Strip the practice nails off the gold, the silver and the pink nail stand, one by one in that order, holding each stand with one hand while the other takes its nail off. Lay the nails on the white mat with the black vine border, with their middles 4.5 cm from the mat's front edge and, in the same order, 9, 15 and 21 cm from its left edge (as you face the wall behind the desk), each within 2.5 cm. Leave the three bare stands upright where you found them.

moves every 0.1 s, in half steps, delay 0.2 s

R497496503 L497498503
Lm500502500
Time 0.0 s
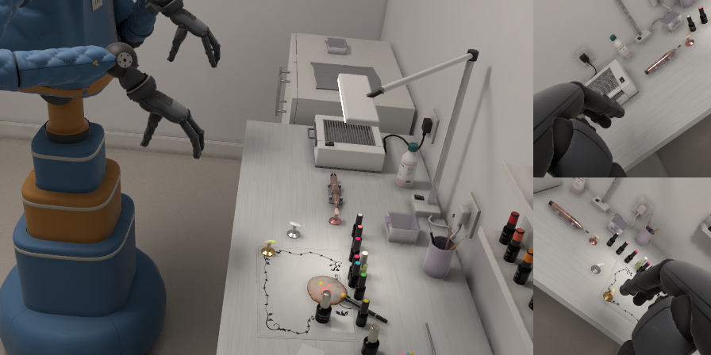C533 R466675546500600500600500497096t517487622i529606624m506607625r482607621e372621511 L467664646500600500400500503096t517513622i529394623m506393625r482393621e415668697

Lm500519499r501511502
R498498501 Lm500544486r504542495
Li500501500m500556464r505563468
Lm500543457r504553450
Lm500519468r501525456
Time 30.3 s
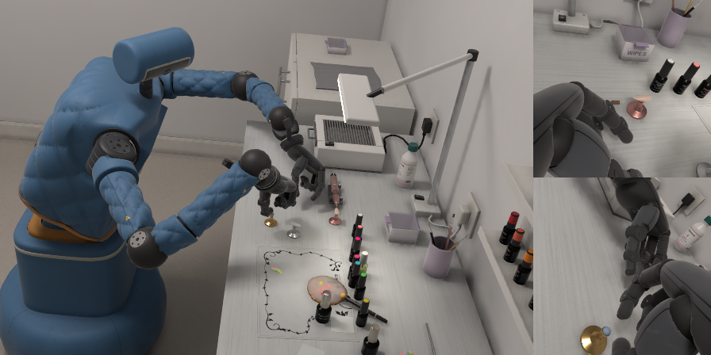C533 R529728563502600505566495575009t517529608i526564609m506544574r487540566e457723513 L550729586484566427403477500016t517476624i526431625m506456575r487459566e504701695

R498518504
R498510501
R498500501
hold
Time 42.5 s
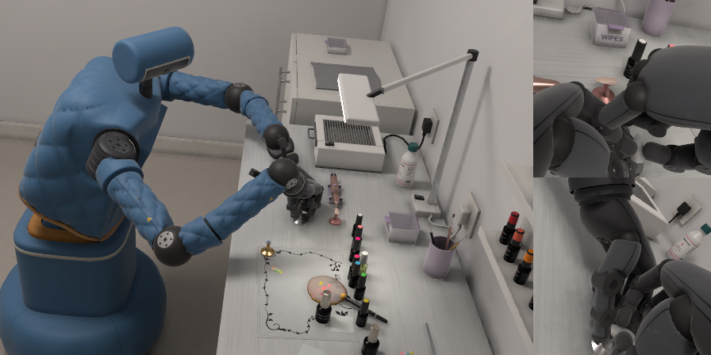C533 R547732569509599508561488579000t517535607i525555609m506545565r487542558e470727522 L547735572485566426402478500001t517465623i525438625m506456570r487459562e500705680

R498478501 Lt500496499m500500497r500499498
R498478501 Lr500499498
R497480503
R497486503 Lr500499499
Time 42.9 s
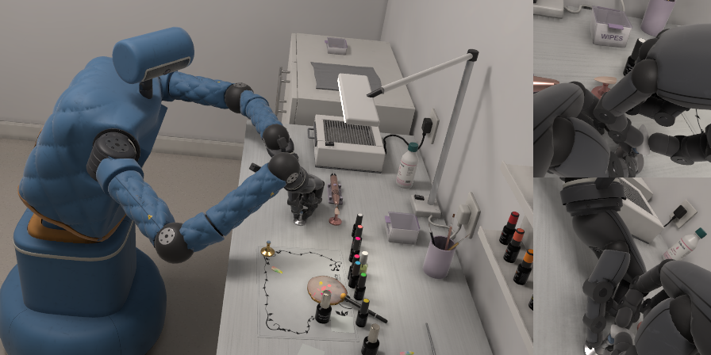C533 R547728569510599508561488578000t517535607i525555609m506545565r487542558e471724522 L547735572485566426402478500000t518462623i524443624m506456567r487459560e500706680

hold
hold
hold
R493500477500502500500 Lt500498500i500502500
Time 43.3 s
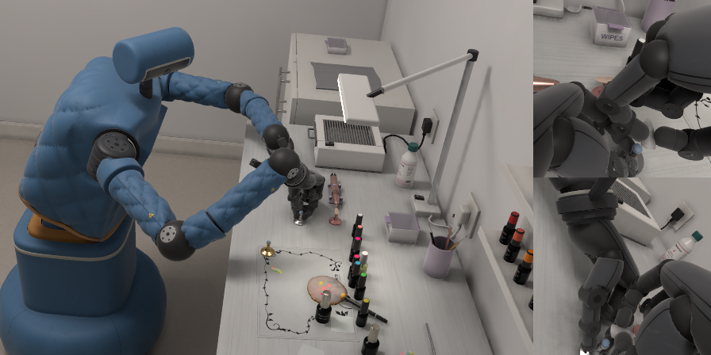C533 R547725569510599508561488578000t517535607i525555609m506545565r487542558e472723523 L547735572485566426402478500000t518462623i524443624m506456566r487458558e500706680

R486502449500506500500 Lt500501500i500501500
R481504427498516501500 Li500499500
R479506416497524505500 Lt500502500i500498500
R477506407498530507500 Lt500503500i501497500
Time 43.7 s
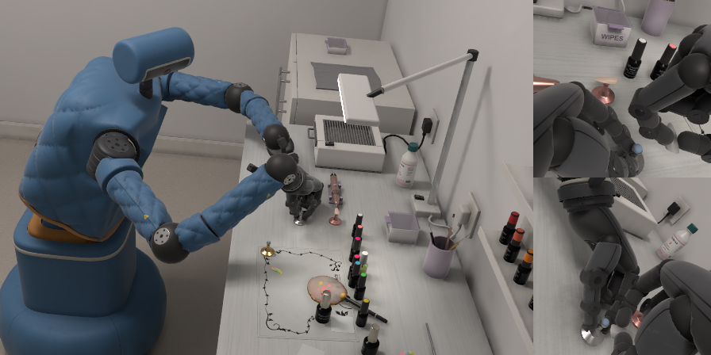C533 R545726561510599507564488576000t517535607i525555609m506545565r487542558e468724521 L547735572485566426402478500000t518463623i524443624m506456566r487458558e500706680

R476506403498532507500 Lt499504500i500497500
R476506403495532507500 Lt499512500i501489500m500500503r500501503
R475508406495532507500 L498498504t499514501i501487501m500500506r500501505e497498497
R478506412497530505500 L502496514t499509500i501486501m500500507r500501505
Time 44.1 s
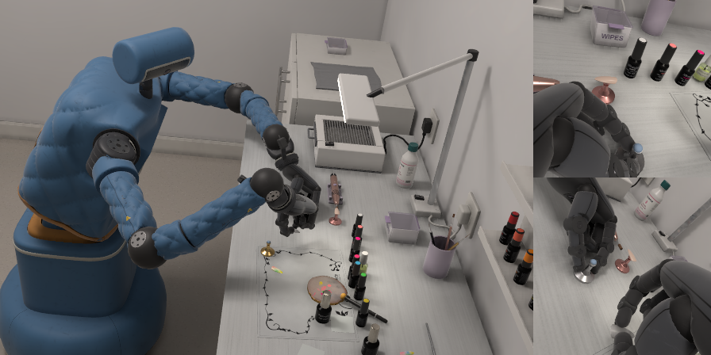C533 R541727543507600505578492562000t517535607i525555609m506545565r487542558e457722514 L547735572485566426402478500000t518465623i525441624m506456566r487458558e500706680

R479506416497528505500 L505494527i501488501m500500506r500501505
R482508423497526505500 L507488539i500498501r500501504
R482508432498522504500 L510480546t500499500i500504500m500500502
R484510440498514504500 L517474554r500500502
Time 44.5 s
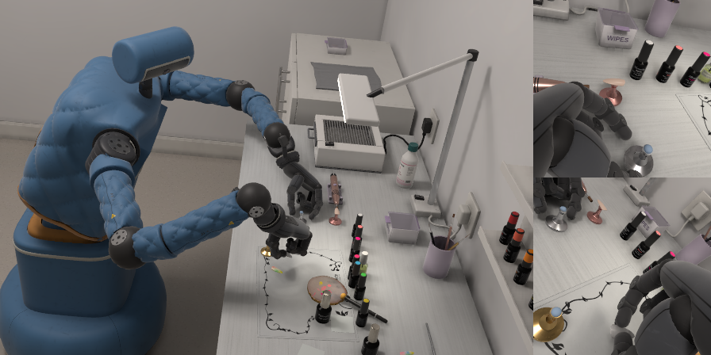C533 R536730521502600501591498541000t517535607i525555609m506545565r487542558e448720509 L548735575485566426402478500019t517476623i526426625m506456573r487459564e501705683

R485514448498508501500 L525476557
R488522461 L527478553
R491524474e487498498 L522482544e506496526
R495524488 L510488528
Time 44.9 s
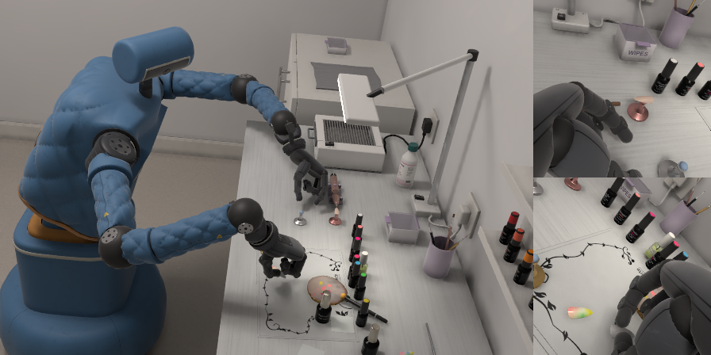C533 R533734508500600500595500532000t517535607i525555609m506545565r487542558e443718508 L553730587485566426402478500016t517476623i526431625m506456575r487460567e504704693

R496520495
R497514500
hold
L498496501
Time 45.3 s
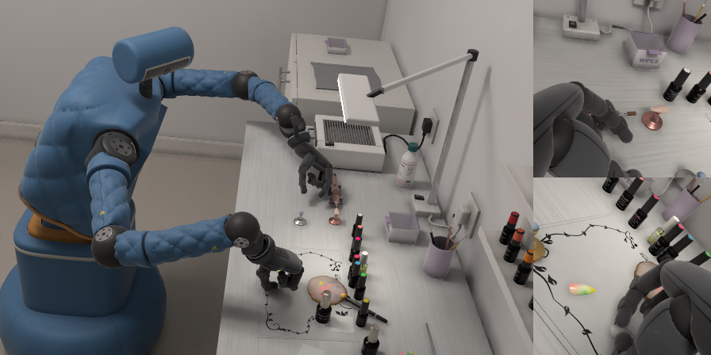C533 R532739505500600500595500532000t517535607i525555609m506545565r487542558e439718507 L555729591485566426402478500016t517476623i526431625m506456575r487460567e504702698

hold
Rt501502499
Rt501501500i500499500
Rt500499500i500501500
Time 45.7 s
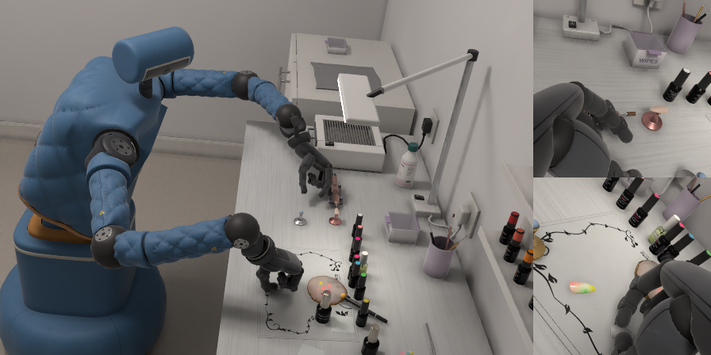C533 R532739505500600500595500532000t517535607i525555609m506545565r487542558e439718507 L555729591485566426402478500016t517476623i526431625m506456575r487460567e504702697

Rt500499500i500502500
Rt500497500i500503500
Rt500496500i500503500
Rt500493502i501508501m500500502r500500501
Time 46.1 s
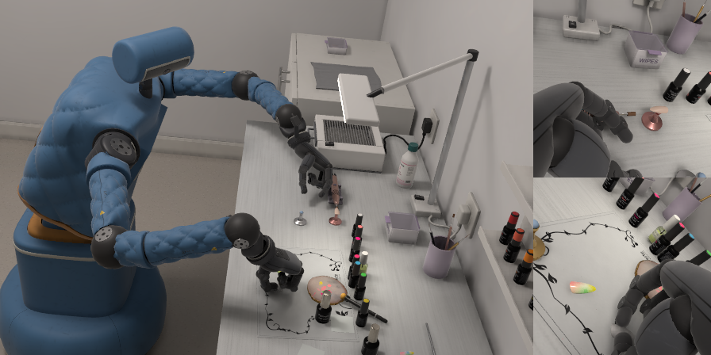C533 R532739505500600500595500532000t517534607i525556608m506545565r487542558e439718507 L555729591485566426402478500016t517476623i526431625m506456575r487460567e504702697

Rt500492502i501509501m500499505r500499505
Rt500493501i501509500m500500506r500498506
R497498503m500500506r500499506
Ri500501500m500500505r500499504
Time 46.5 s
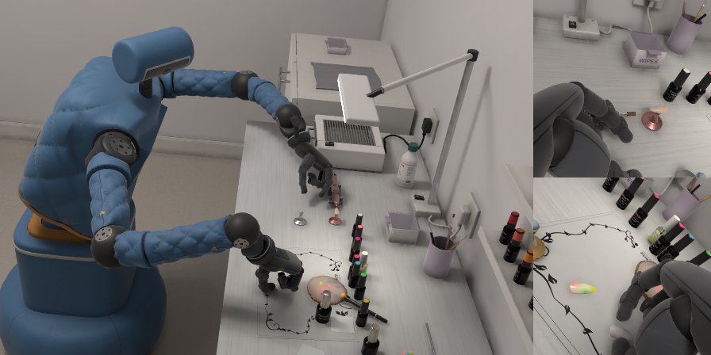C533 R532739505500600500595500532010t518528608i525564609m506544569r487541561e439718507 L555729591485566426402478500016t517476623i526431625m506456575r487460567e504702697

Rt500499500r500500503
Rt500502499i500497499m500500501r500500501
Rt500504499i500496499m500500497r500500497
R498494501r500500497
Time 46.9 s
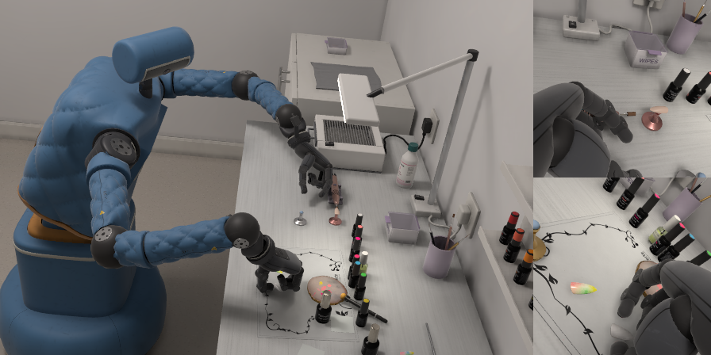C533 R532739505500600500595500532014t517525607i526567609m506544574r487540566e439718507 L555729591485566426402478500016t517476623i526431625m506456575r487460567e504702697

R498482504t500503500m500500497r500500497
R501470510t500502500i500498500m500500497r500500497
R503464526500496500500t500502500m500500497
R509464545500492500500t500499501i500502501m500500504r500500504
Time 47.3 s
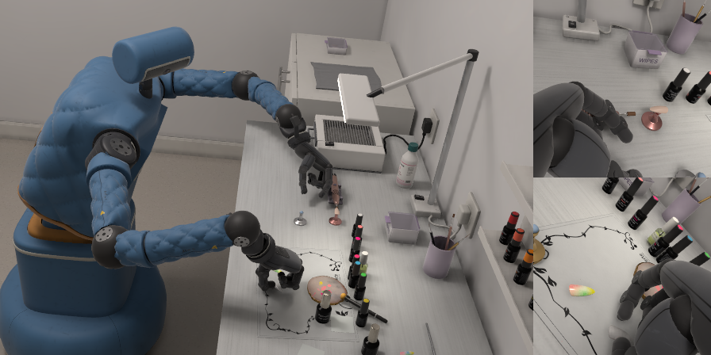C533 R532737505500600500595500532008t518529607i525563608m506544571r487540563e440718507 L555729591485566426402478500016t517476623i526431625m506456575r487460567e504702697

R514468564502486499500
R517474580502480499500i500502501m500500505
R519480588500476497500
R520484593500476497500
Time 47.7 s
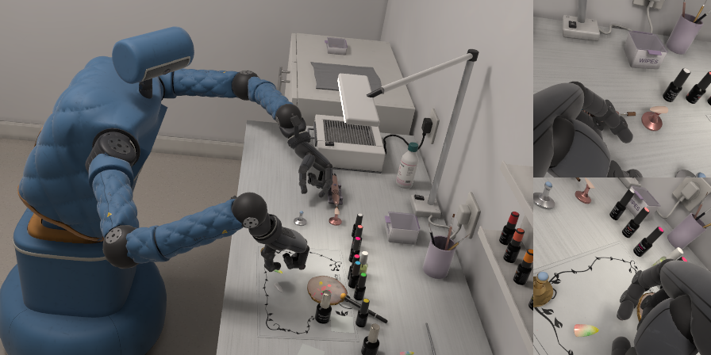C533 R535731516501600501592499539008t517529607i526564609m506544574r487540566e445719508 L555729591485566426402478500016t517476623i526431625m506456575r487460567e504702698

R522486594503476497500
R520484595503476497500
R520484595502474499500e557504530
R522486594502474499500e557502533
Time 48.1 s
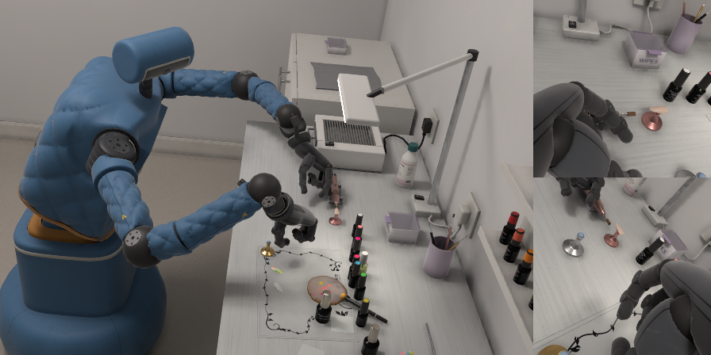C533 R540728536502600502583497556009t517529608i526564609m506544575r487540566e455721512 L555729591485566426402478500016t517476623i526431625m506456575r487460567e504702697

R521486590503476497500
R518486584503480497500
R514488569502484499500
R511492553500490500500
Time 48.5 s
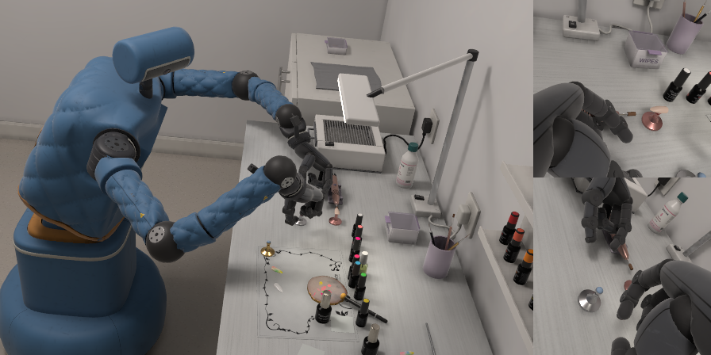C533 R545726556503600504571495570009t517529608i526564609m506544575r487540566e466721519 L555729591485566426402478500016t517476623i526431625m506456575r487460567e504702697

R505494530502494499500
R499494511502498499500
R498496501
hold
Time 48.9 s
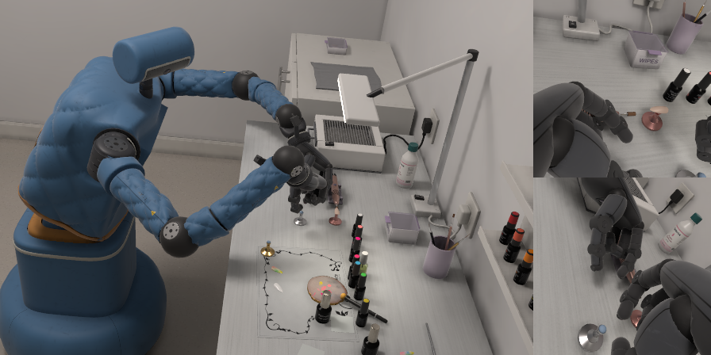C533 R547725565503600504566495575009t517529608i526564609m506544575r487540566e473722524 L555729591485566426402478500016t517476623i526431625m506456575r487460567e504702697

hold
hold
R498510510
R497522518
R499528517
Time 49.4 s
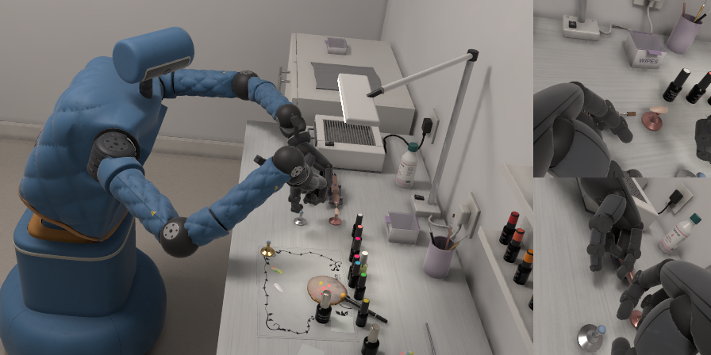C533 R547725565503600505566494575009t517529608i526564609m506544575r487540566e473722524 L555729591485566426402478500016t517476623i526431625m506456575r487460567e504702697

R500526513
R498522507
R498516504
R497508503
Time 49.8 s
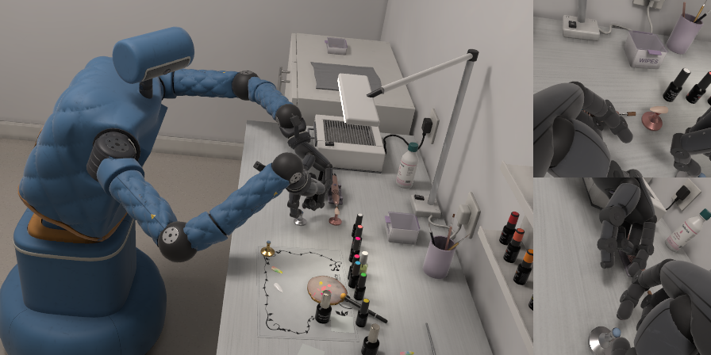C533 R548731568503600505566494575009t517529608i526564609m506544575r487540566e472725524 L555729591485566426402478500016t517476623i526431625m506456575r487460567e504702697

R497500503498500501500
hold
hold
Rt500503500i500497500
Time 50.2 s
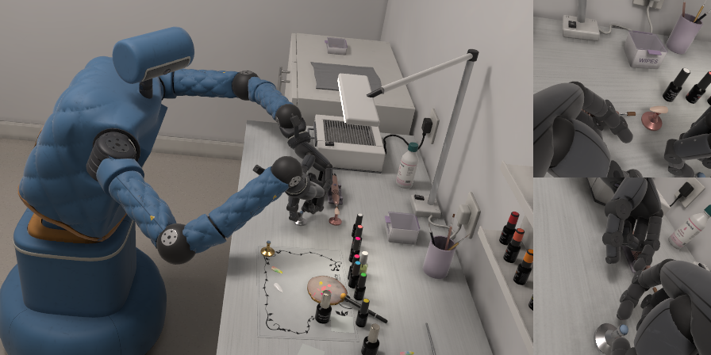C533 R547733569503600504566495575009t517529608i526564609m506544575r487540566e472726524 L555729591485566426402478500016t517476623i526431625m506456575r487460567e504702697

Rt500505500i500495500
hold
Ri500495500
Rt500502500i500495500
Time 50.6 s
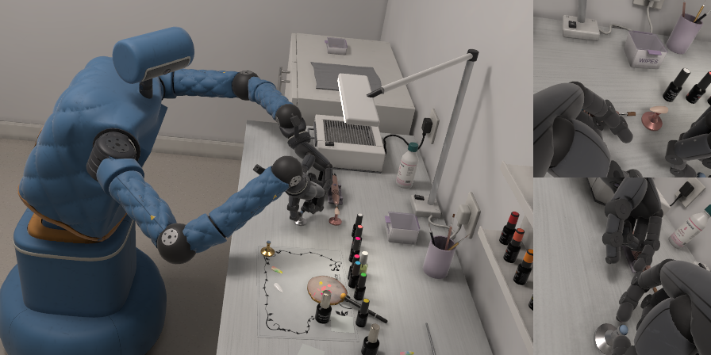C533 R547733569503600504566495575004t518532608i525561609m506544575r487540566e472726524 L555729591485566426402478500016t517476623i526431625m506456575r487460567e504702697

Ri500495500
Rt500503500i500499500
Rt500500499i500499499
R498496501t500502498i500498498m500500497r500500497
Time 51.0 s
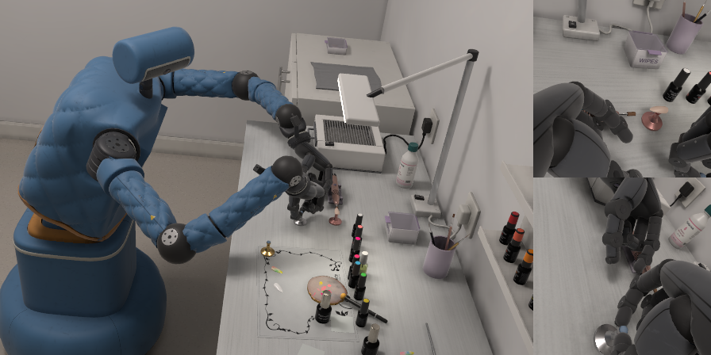C533 R547733569503600504566495575000t517534608i525556609m506544575r487540566e472726524 L555729591485566426402478500016t517476623i526431625m506456575r487460567e504702697

R497488497i500497498
R494480490t501503499i500496499m500500497r500500497
R489478478i500496499m500500497r500500497
R486484465t501503499m500500497r500500497
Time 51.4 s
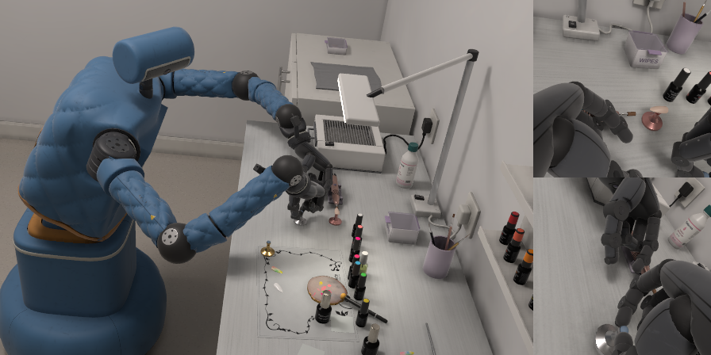C533 R547732568502600504566495575000t517534607i525555608m506544572r487540564e472726524 L555729591485566426402478500016t517476623i526431625m506456575r487460567e504702697

R485492460t501504499m500500497r500500497
R485498463i500496498m500500497r500501497
R487502469m500500497
R488506473
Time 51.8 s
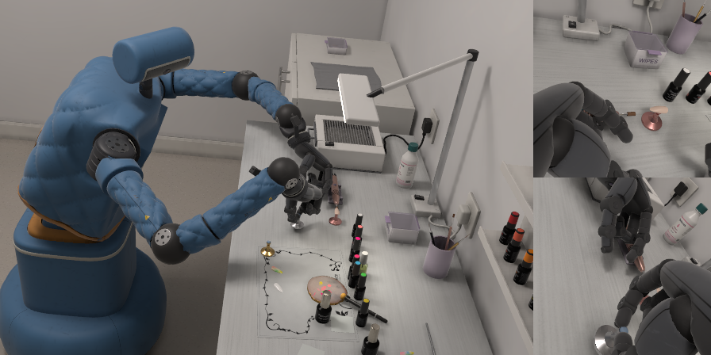C533 R545730560503600504566495575000t517534607i525555609m506544569r487540560e469724521 L555729591485566426402478500016t517476623i526431625m506456575r487460567e504702697

R491510484
R495512494
R497506500
Re500498500
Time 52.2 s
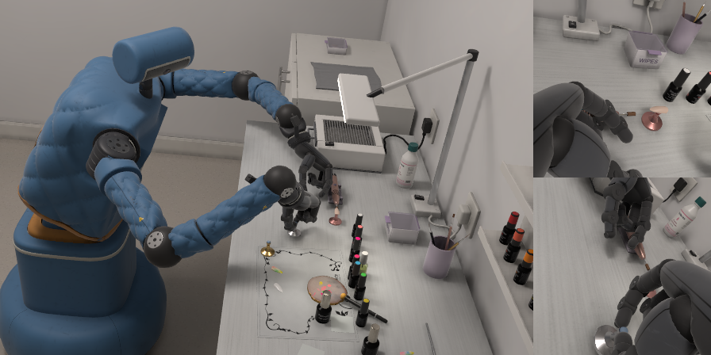C533 R543732555503600504566495575000t517535607i525555609m506544566r487541559e465725519 L555729591485566426402478500016t517476623i526431625m506456575r487460567e504702697

hold
hold
Ri500497499m500500499r500501499
Rt500501500i500499500r500500499
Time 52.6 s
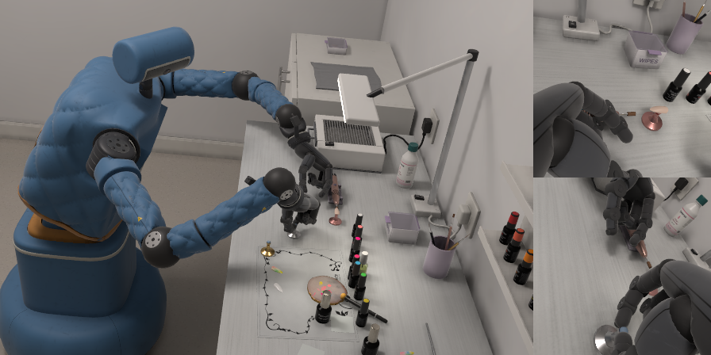C533 R543733555503600504566495575000t517535607i525554609m506544566r487541559e464725518 L555729591485566426402478500016t517476623i526431625m506456575r487460567e504702697

Rt500499500i500501500m500500501r500499500
Rt500498500i500501500m500500501r500499501
Rt500498500i500502500
Rt500497500i500503500
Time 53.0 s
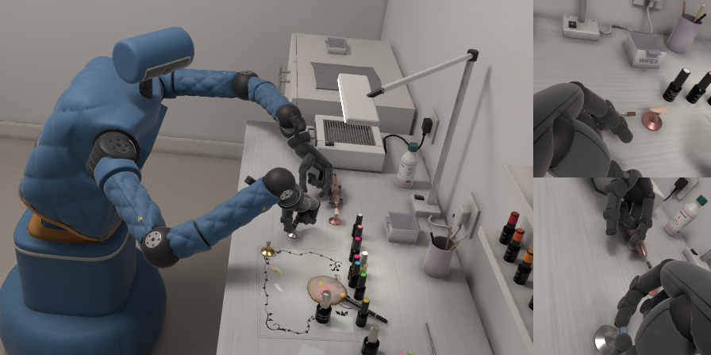C533 R543733555503600504566495575000t517534608i525555609m506544566r487541558e464725518 L555729591485566426402478500016t517476623i526431625m506456575r487460567e504702697

Rt500495500i501508500m500500501r500500501
Rm500500504r500500504
Rt500498500m500500506r500499506
Rm500500506
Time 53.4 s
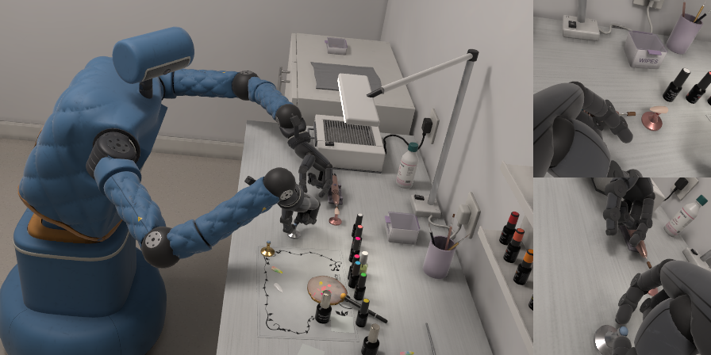C533 R543733555503600504566495575006t517530608i525561609m506544567r487541559e464725518 L555729591485566426402478500016t517476623i526431625m506456575r487460567e504702697

Rm500500504r500500504
Rm500500503
hold
hold
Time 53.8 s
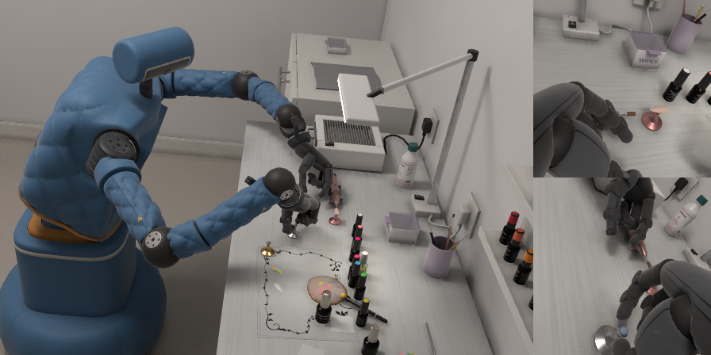C533 R543733555503600504566495575009t517529608i525564609m506544573r487540566e464725518 L555729591485566426402478500016t517476623i526431625m506456575r487460567e504702697

R498494501
R500482503502504499500
R504468505503510500500
R512466508503522500500
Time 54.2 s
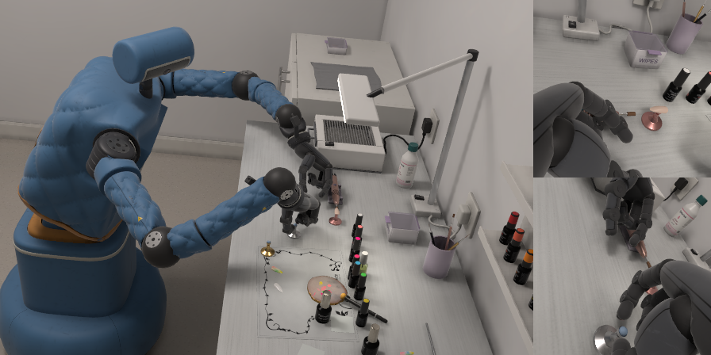C533 R543733555503600504567495574009t517529608i525564609m506544575r487541566e464725518 L555729591485566426402478500016t517476623i526431625m506456575r487460567e504702697

R520472512503532500500
R524478513504534499500
R526482512504534499500
R527486511504536499500
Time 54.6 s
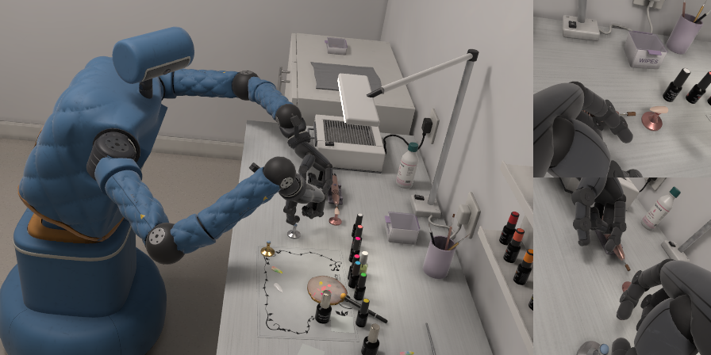C533 R546727556503600506577494563009t517529608i525564609m506544575r487541566e466723519 L555729591485566426402478500016t517476623i526431625m506456575r487460567e504702697

R526486512504536499500
R526488512504534499500
R527488514504534499500
R527490514506536500500
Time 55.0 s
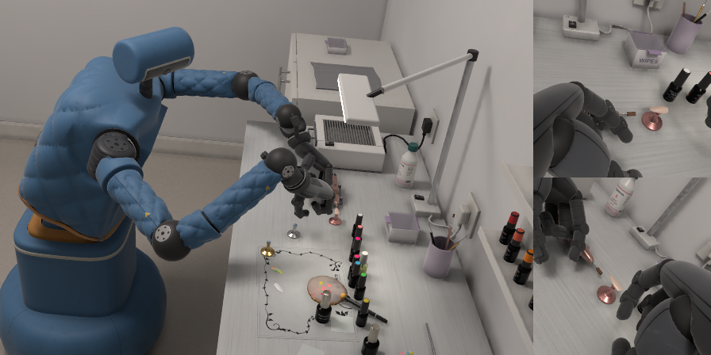C533 R553724559505599509592492537009t517529608i525564609m506544575r487541566e469722521 L555729591485566426402478500016t517476623i526431625m506456575r487460567e504702697

R527490514504536499500
R527492514504534499500
R527492514504534499500
R527490514504536499500
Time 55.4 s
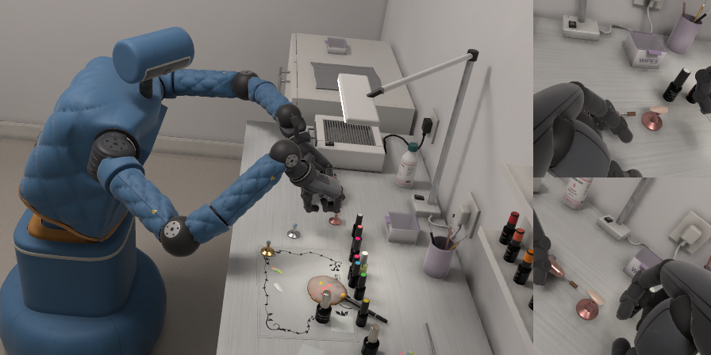C533 R560723561508599511599491511009t517529608i525564609m506544575r487541566e473721524 L555729591485566426402478500016t517476623i526431625m506456575r487460567e504702697

R527490514503536500500
R530490514503532500500e530486530
R529492515504528499500
R516492510502518499500
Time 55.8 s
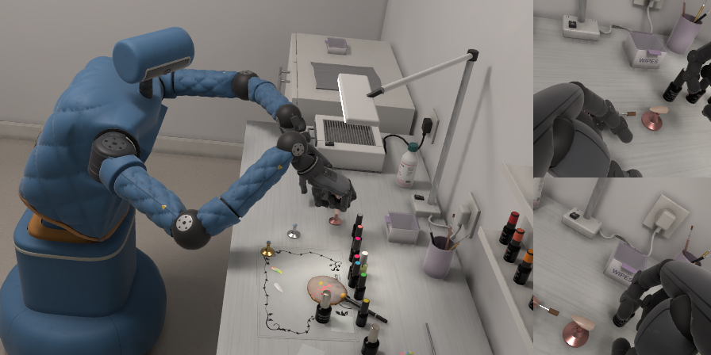C533 R566722564511599512598491484009t517529608i525564609m506544575r487541566e479720529 L555729591485566426402478500016t517476623i526431625m506456575r487460567e504702697

hold
R498496501
R498498501500500500500
hold
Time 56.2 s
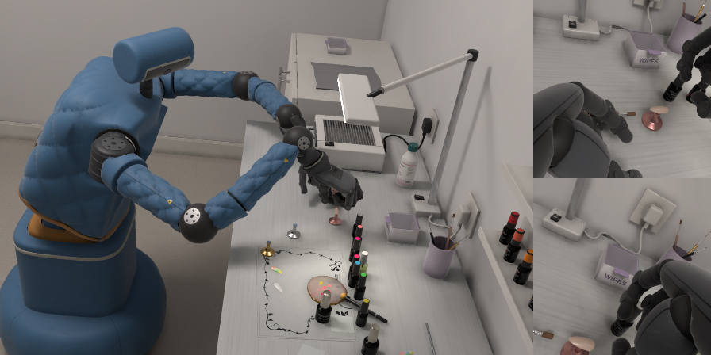C533 R570721565512599512596491473009t517529608i525564609m506544575r487541566e483717533 L555729591485566426402478500016t517476623i526431625m506456575r487460567e504702697

R497500505
R497512515500498500500
R498526525
R501534526
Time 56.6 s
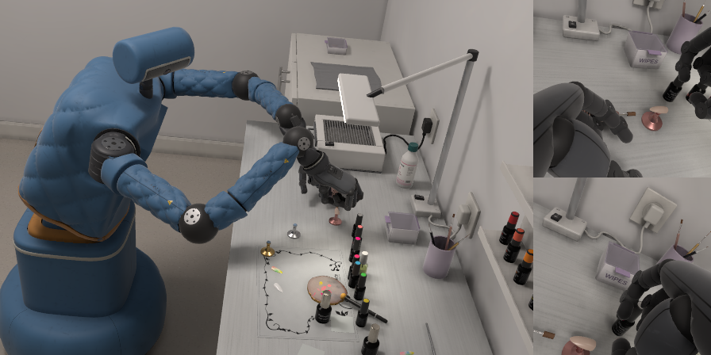C533 R570722566512599512596492473009t517529608i525564609m506544575r487541566e483718533 L555729591485566426402478500016t517476623i526431625m506456575r487460567e504702697

R501536520502498499500
R498530513
R497524505
hold
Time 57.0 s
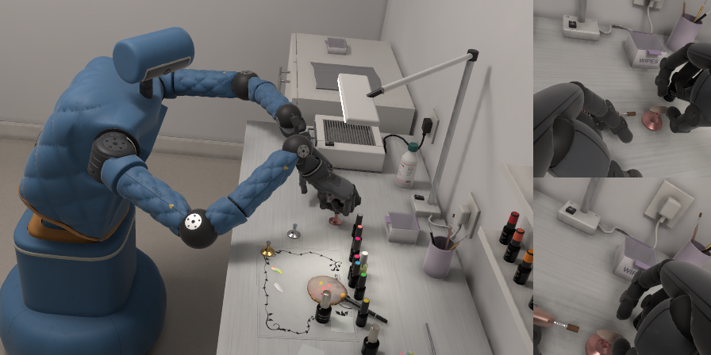C533 R570730571512598513596492475009t517529608i525564609m506544575r487541566e483722534 L555729591485566426402478500016t517476623i526431625m506456575r487460567e504702697

R498502501
hold
hold
Rt500502500i499497500
Rt500505500i499494500
